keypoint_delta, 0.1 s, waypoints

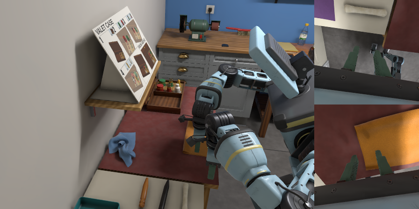R 197 771 899, 1 100 5, 19 -5 98, 40. L 203 667 643, 0 100 -1, 26 1 97, 34. Base. Camera 818, 1 52 85, 100 -2 0

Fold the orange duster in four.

R502516503500499500500499500 L500500500501500505499500496 B500500500
